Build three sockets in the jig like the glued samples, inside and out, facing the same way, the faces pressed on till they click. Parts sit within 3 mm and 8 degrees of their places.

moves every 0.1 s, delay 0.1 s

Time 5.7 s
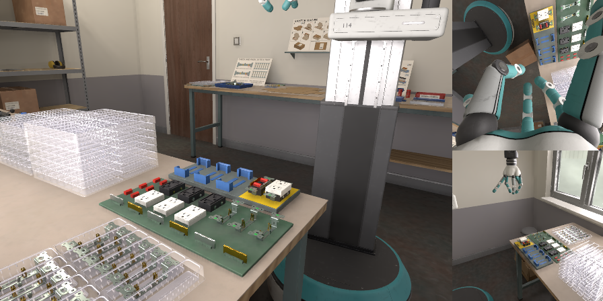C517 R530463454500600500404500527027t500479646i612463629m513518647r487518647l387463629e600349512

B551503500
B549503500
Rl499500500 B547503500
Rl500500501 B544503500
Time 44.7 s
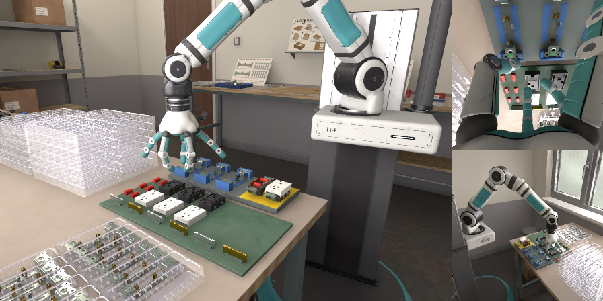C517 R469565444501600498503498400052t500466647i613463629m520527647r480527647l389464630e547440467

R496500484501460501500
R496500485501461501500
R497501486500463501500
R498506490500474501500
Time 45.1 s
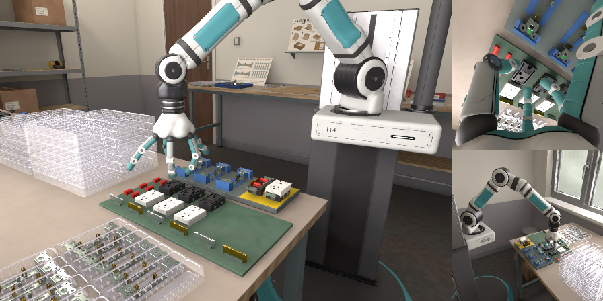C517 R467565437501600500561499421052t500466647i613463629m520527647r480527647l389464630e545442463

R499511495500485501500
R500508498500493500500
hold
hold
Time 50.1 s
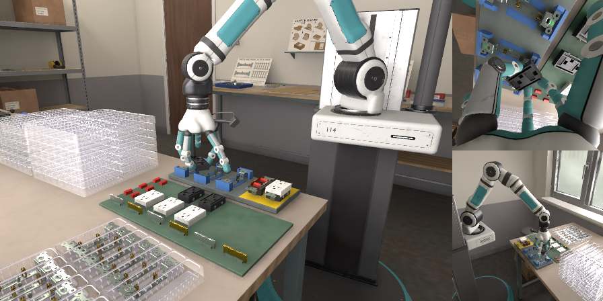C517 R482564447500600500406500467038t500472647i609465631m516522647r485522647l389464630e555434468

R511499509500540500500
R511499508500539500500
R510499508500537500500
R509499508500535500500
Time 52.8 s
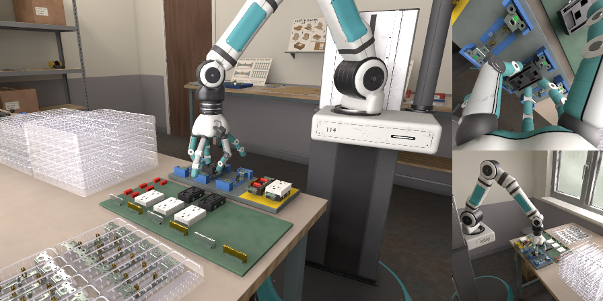C517 R490569453501600498420502560038t500472647i609465631m516522647r485522647l389464630e557432471

R500508500
R500506500
hold
R501500501
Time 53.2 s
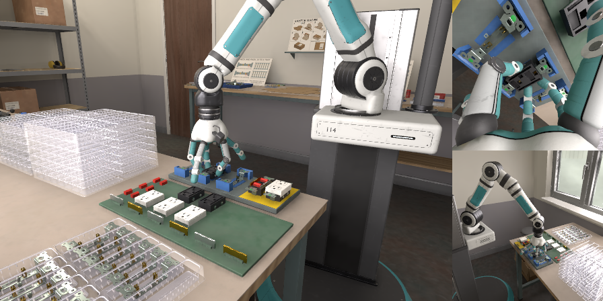C517 R490572453502600498420502560038t500472647i609465631m516522647r485522647l389464630e555434470

hold
hold
Rt500492500i502499499m503504500r497504500
Rt500495498m502503499r498503499
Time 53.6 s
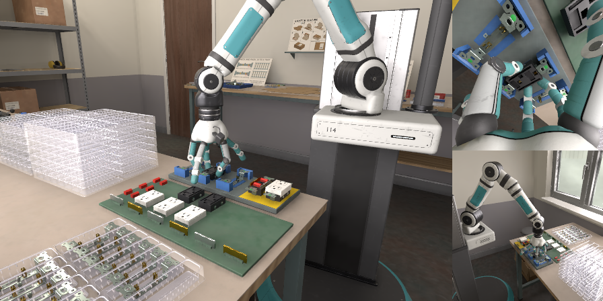C517 R490573453502600498420502560038t500472647i609465631m516522647r485522647l389464630e555434470

Rt500495498i502499499
Rt500494499m503504500r497504500
Rt500497501m503504501r497504501
hold
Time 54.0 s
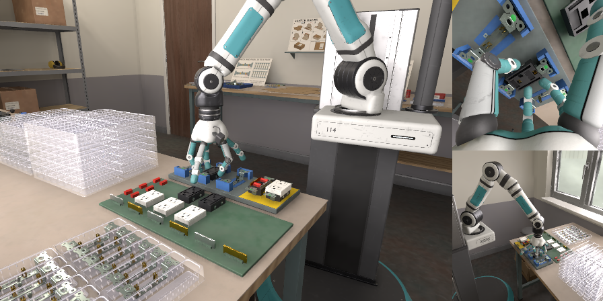C517 R490572453502600498420502560049t500465645i612463629m519526646r482526646l389464630e555434470

Rt500501501
hold
Rr499500500
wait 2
R501488500500499500500
R500477499500495500500
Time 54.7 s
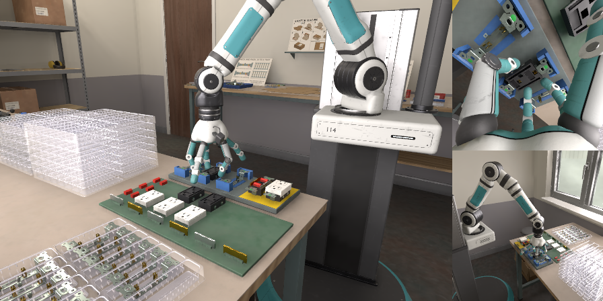C517 R490572453502600498420502560053t500465647i612463629m520528647r480528647l389464630e555434470

R499479494500483500500
R497488490501470500500
R496495488501463500500
R495498487500461500500
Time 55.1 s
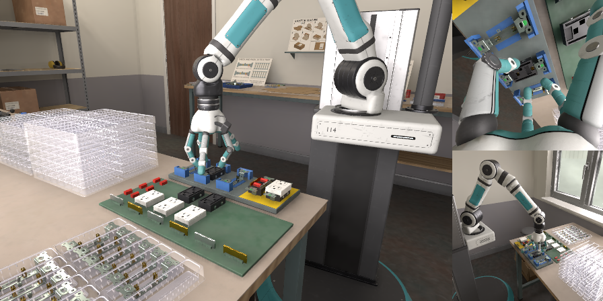C517 R489565451502600499407502537053t500465647i612463629m520528647r480528647l389464630e559432470

R496499487500460499500
R496499487500460499500
R496500487500461499500
R495499487500461499500
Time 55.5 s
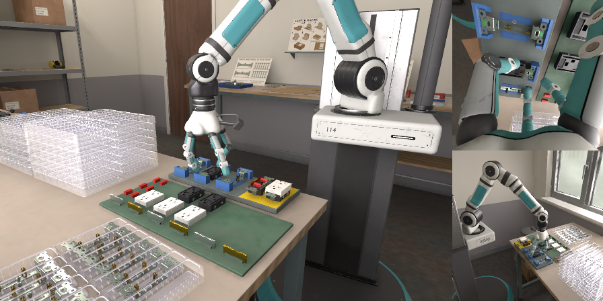C517 R487565445503600501403503476053t500465647i612463629m520528647r480528647l389464630e557433467

R496499487500460499500
R496499487499460499500
R496499487499461499500
R496499487500461498500
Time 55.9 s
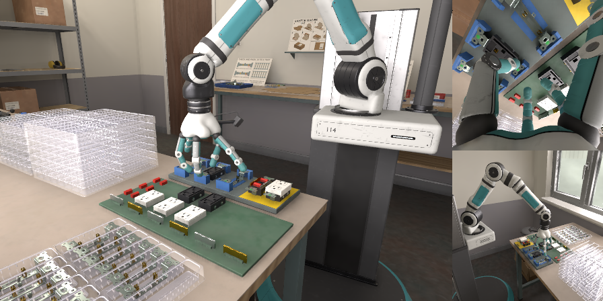C517 R485565439503600503434504425053t500465647i612463629m520528647r480528647l389464630e554435464

R497500487500460498500
R496499488499460498500
R496499488499461498500
R496499487499461498500
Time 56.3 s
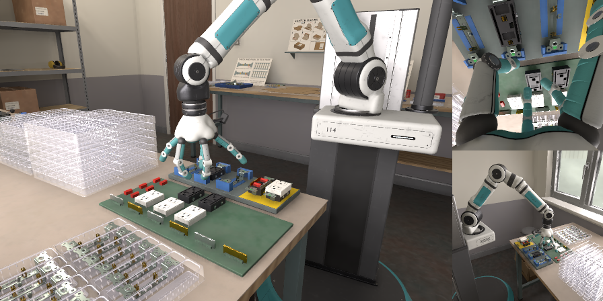C517 R482565433504600505490505401053t500465647i612463629m520528647r480528647l389464630e552437461

R496499487499461498500
R496500488499461497500
R496500488499462497500
R496501489499465498500
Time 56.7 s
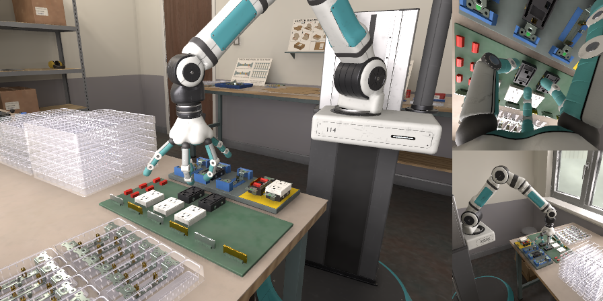C517 R480565427505600506549503413053t500465647i612463629m520528647r480528647l389464630e550440458

R498507492499475498500
R499511495499485499500
R500509499
hold
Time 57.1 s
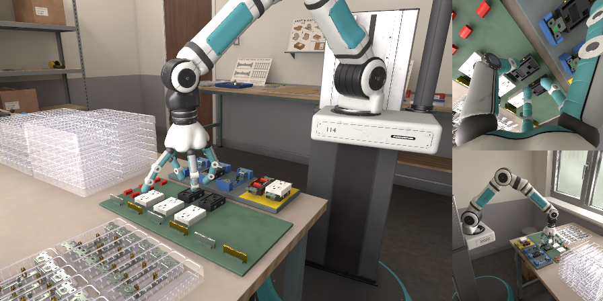C517 R479568423506600507579500439053t500465647i612463629m520528647r480528647l389464630e547443455

R501499501500500500500
hold
hold
R501506500
R501512500
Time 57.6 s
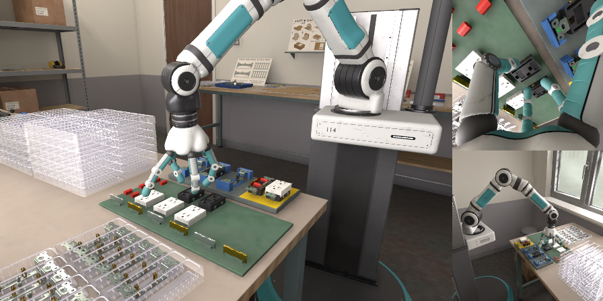C517 R479569423506600507580500440053t500465647i612463629m520528647r480528647l389464630e547444455

R501514500
R501511501
R501505501
R500501501
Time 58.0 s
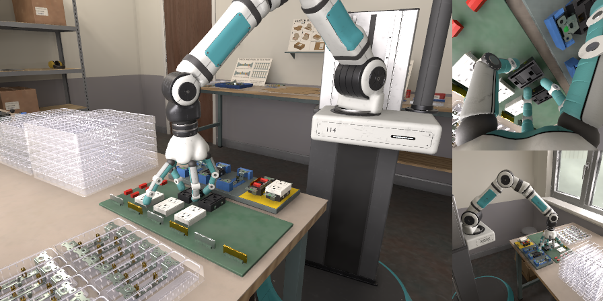C517 R479574423506600507580500440053t500465647i612463629m520528647r480528647l389464630e545446453

hold
hold
Rt500508500m497496500r503496500
hold
Rt500507500m497496500r503496500
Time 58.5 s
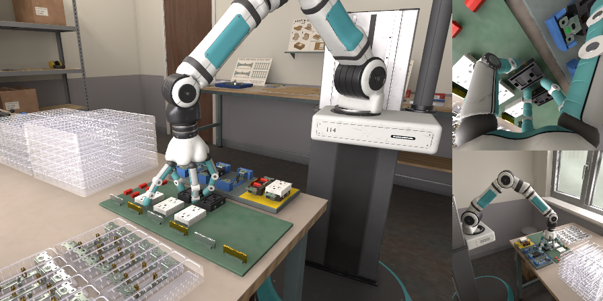C517 R479575423506600507580500440052t500466647i612463629m520528647r480527647l389464630e545446453

Rt500503500m497496500r503496500
Rt500503500
Rt500504500m497495499r504495499
Rt500505499m496494498r504494498
Rt500506498m495493497r505493497
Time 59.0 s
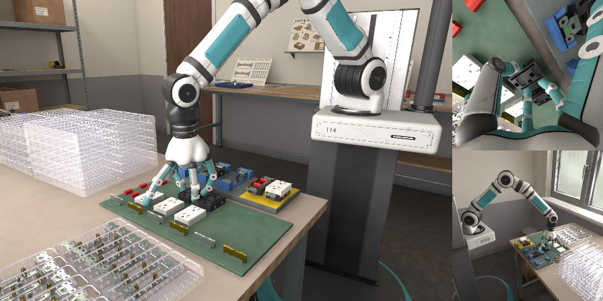C517 R479575423506600507580500440040t500473648i612463629m517523648r483523648l389464630e545446453

Rt500506497m495492497r505492497
Rt500507496
Rt500508495
hold
R501497501
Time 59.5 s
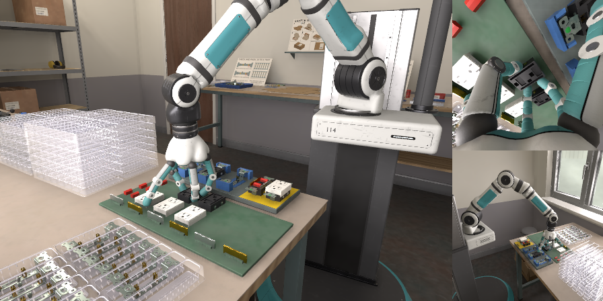C517 R479575423506600507580500440038t500472647i612463629m516522647r484522647l389464630e545446453

R502489501
R505480503
R516476510
R527477518
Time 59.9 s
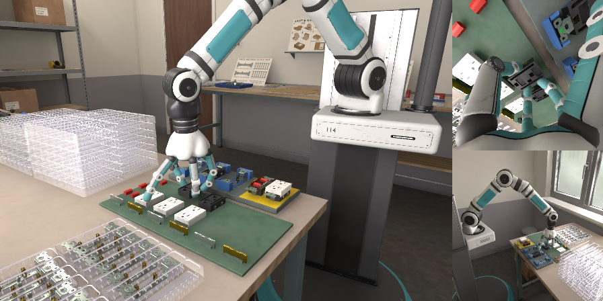C517 R480571423506600507580500440038t500472646i612463629m516522647r484522647l389464630e547444454

R536484524
R540492527
R540497527
R537500526
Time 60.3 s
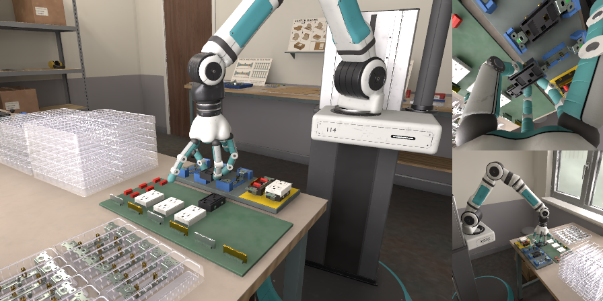C517 R494564433505600507580500440038t500472646i612463629m516522647r484522647l389464630e559433461

R528503519
R517506511
R507504505
R502501502
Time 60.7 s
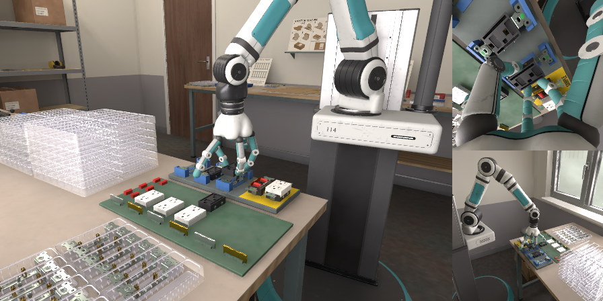C517 R507565441505600507580500440038t500472646i612463629m516522647r484522647l389464630e567429466

hold
hold
hold
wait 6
R501502501496500502500
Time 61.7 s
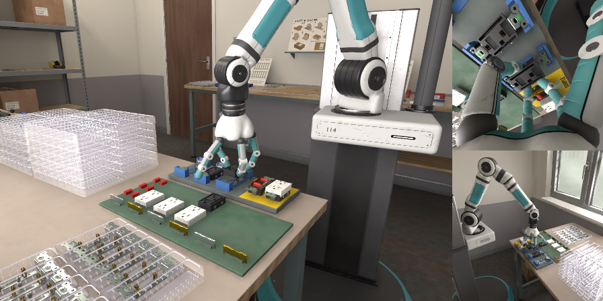C517 R507566441506600507580500440038t500472646i612463629m516522647r484522647l389464630e566429466

R501504502493501503500
R501503502495501502500
R501502501
R501502501501500499500
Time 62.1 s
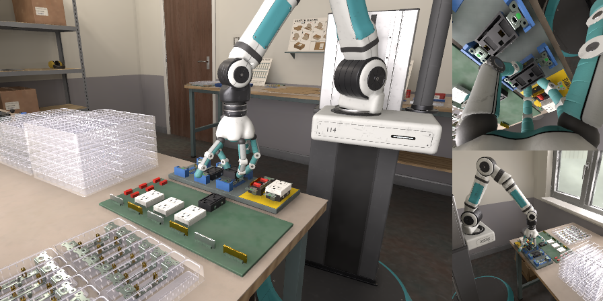C517 R507567442503600500579498439038t500472646i612463629m516522647r484522647l389464630e567428467

R501502501502500498500
R500502500503500498500
R499503499504500498500
R499505499503500498500
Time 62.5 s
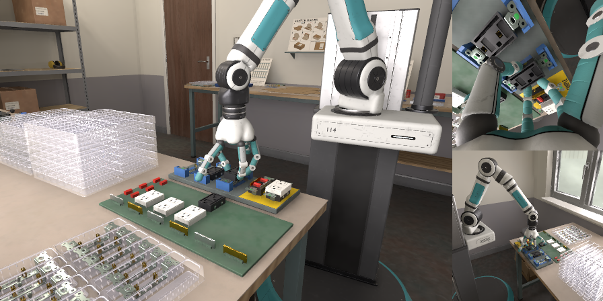C517 R508569442506600504579498439038t500472646i612463629m516522647r484522647l389464630e565429466

R501507500
R501507501
R501506501
hold
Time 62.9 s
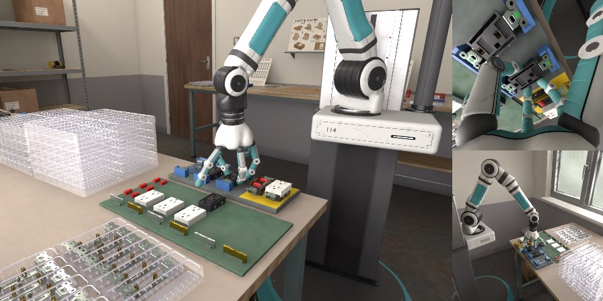C517 R508572441507600506579498439038t500472646i612463629m516522647r484522647l389464630e562431464

hold
R500499500
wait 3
Rt500492499m502503499r498503499
Rt500494498
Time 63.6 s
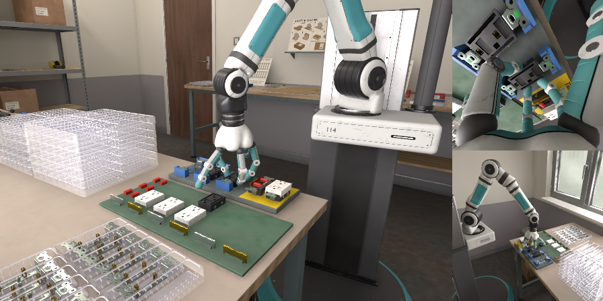C517 R508572441507600506579498439038t500472646i612463629m516522647r484522647l389464630e562431464

hold
Rt500495500m503505500r497505500
Rt500498502m503504501r497504501
Rt500499502r497503500
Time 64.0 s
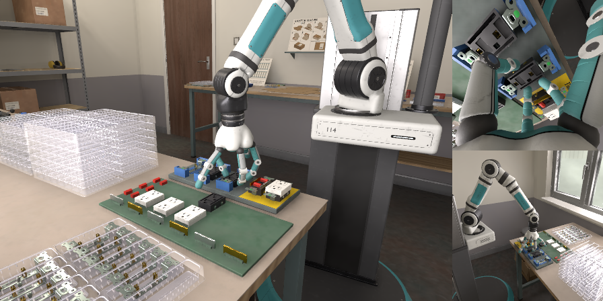C517 R508572441507600506579498439049t500465645i612463629m518525646r482526647l389464630e562431464

Rm501502500
Rr499501500
Rt500501500
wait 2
R499487498
R496476493
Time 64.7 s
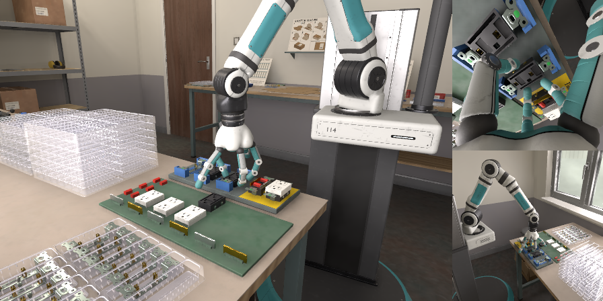C517 R508572441507600506579498439053t500465646i612463629m520528646r479528647l389464630e562431464

R488479475
R479490457500499500500
R473497448501499501500
R474501449
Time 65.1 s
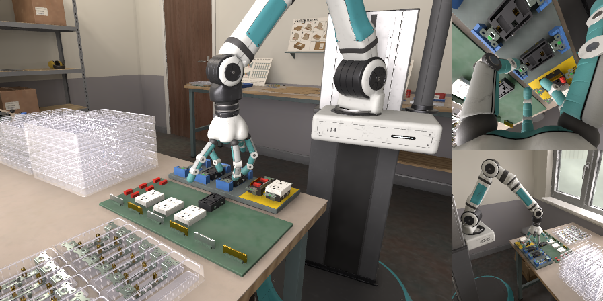C517 R502565430507600506580498440053t500466646i612463629m520528646r479528647l389464630e562432461

R482508462
R489512478
R495508491
hold
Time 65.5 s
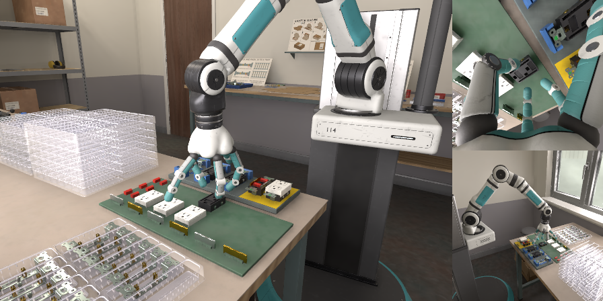C517 R493568413506600508580500440053t500466646i612463629m520528646r479528647l389464630e554440451

hold
hold
hold
R500506501
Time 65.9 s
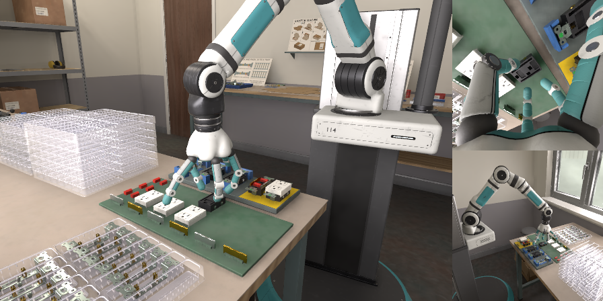C517 R493569413506600507580500440053t500466646i612463629m520528646r479528647l389464630e554440451

R500513501
R500514501
R501511501
R501506501
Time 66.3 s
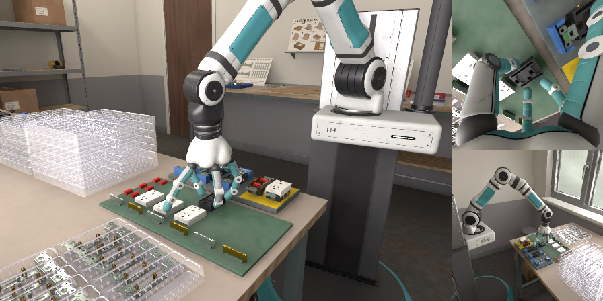C517 R492573413506600507580499440053t500466646i612463629m520528646r479528647l389464630e552442450

hold
hold
Rt500508501m498496501r503496501
hold
Rt500507500r503496500
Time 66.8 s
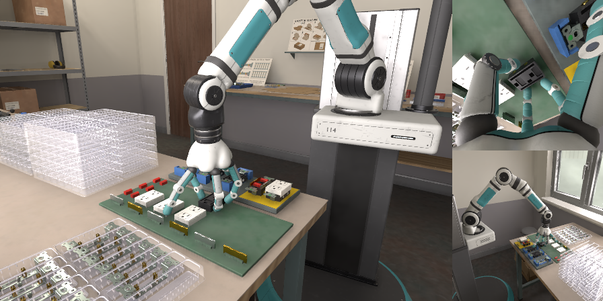C517 R493575413506600507580500440052t500467647i612463629m520528647r480528647l389464630e551443449

Rm497495499r503495499
Rt500503498r503496498
Rm496495499r505494498
Rt500505497m495495498r505494497
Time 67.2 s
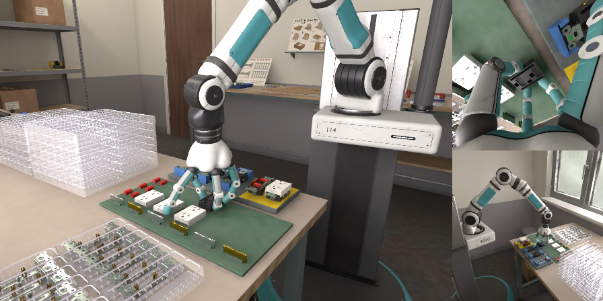C517 R493575413506600507580500440041t500472647i612463629m517524647r483524647l389464630e551443449

Rm495495498r505494497
Rt500507497m495494497r505493497
Rt500508498r504493497
Rt500510498m497493497
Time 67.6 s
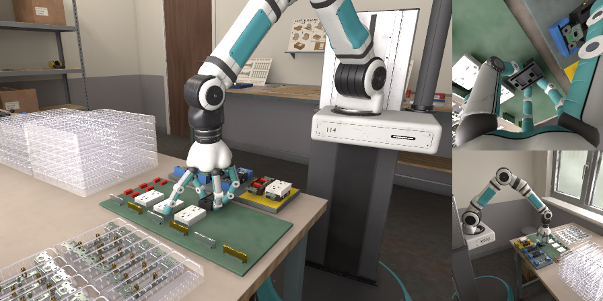C517 R493575413506600507580500440038t500472646i612463629m515522647r485522647l389464630e551443449

hold
R500497501
R500487503
R498477509t500502498m501500500r499498500
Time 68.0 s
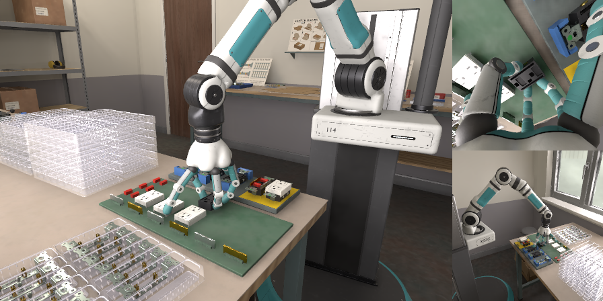C517 R492574413506600507580500440038t500473648i612463629m515522647r485522647l389464630e551443449

R493475524t500503496
R488479538t500502497m502499500r499497500
R484487548t500504496m501498499r500495499
R483494554501501500500t500506497m501496499r501494498
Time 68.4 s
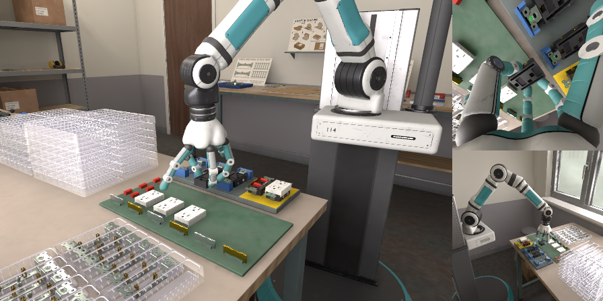C517 R488564425506600506580499440040t500472646i612463629m516523647r484523647l389464630e555437456

R483498555t500508498m501495499r501493498
R483499555
R483500555500501501500
R484500551t500503501m499499500r501499499
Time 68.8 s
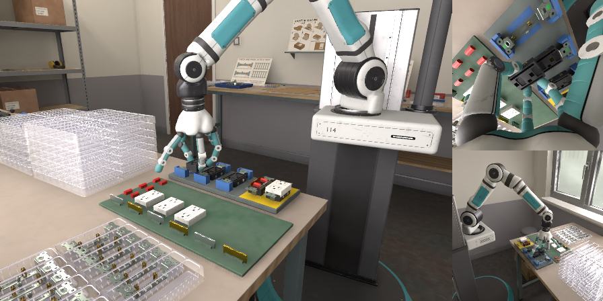C517 R481564450506600507579499439039t500472647i612463629m516522647r484522647l389464630e552436466

R488502538t500504500m498499499r501499498
R493505524t500506500
R498504511t500508498m497497499r501497498
R500501503501500500500t500509496m498496498r502495498
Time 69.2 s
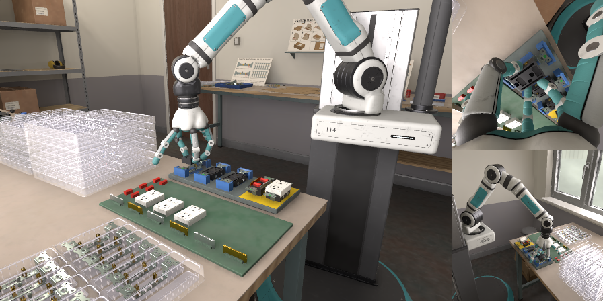C517 R476566465506600506579500438039t500473648i612463629m515523647r484523646l389464630e549437473

Rt500508495m499494498r502493499
hold
hold
hold
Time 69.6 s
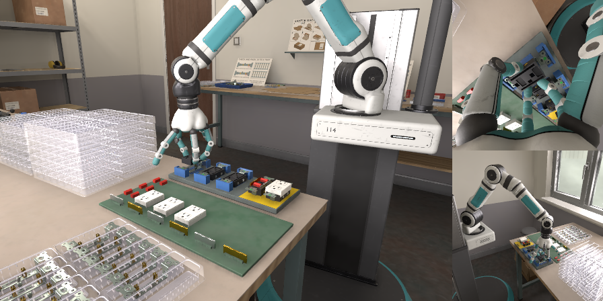C517 R476566465506600507579500438039t500473647i612463629m515523647r484523647l389464630e549437473

hold
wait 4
R501502501496500502500
R501504502493499504500
R502503502494499503500
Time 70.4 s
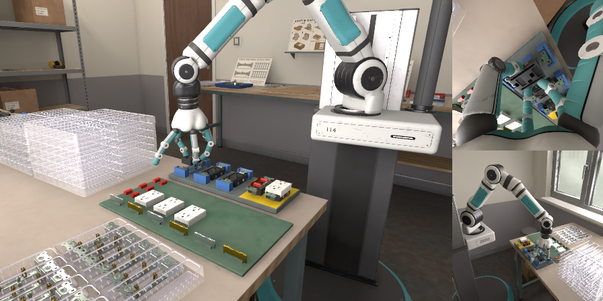C517 R476566465504600505579499438039t500473647i612463629m515523647r484523648l389464630e549437474

R502502501
R501502500501500500500
R501501500503500499500
R501501500504500497500
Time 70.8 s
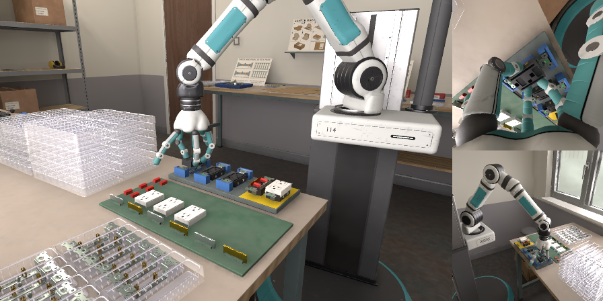C517 R476568465502600501579499439039t500473647i612463629m515523647r484523648l389464630e550437475

R500503500504500497500
R500505499
R501507499
R501508500
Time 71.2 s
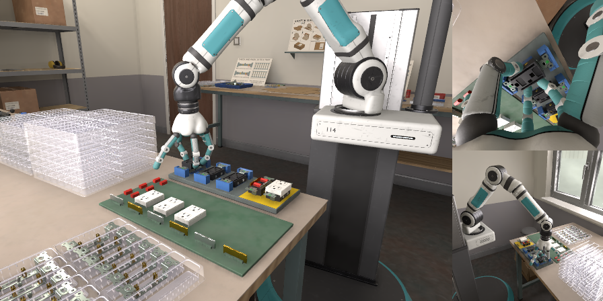C517 R476570465505600505579499439039t500473647i612463629m515523647r484523648l389464630e547439473

R501506500
R501502500
hold
hold
